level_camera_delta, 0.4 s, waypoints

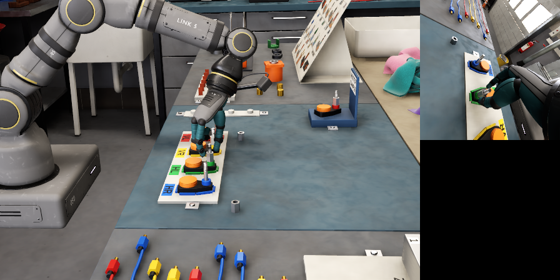R -17 416 1014, 1 100 0, -72 0 -69, 14, tips 13 20 105, 13 58 105, 5 36 62. Base. Camera 469, -1 37 93, 100 4 0

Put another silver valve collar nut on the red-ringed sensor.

R499473500500500500499t500500500i500500500m500500500 B500500500
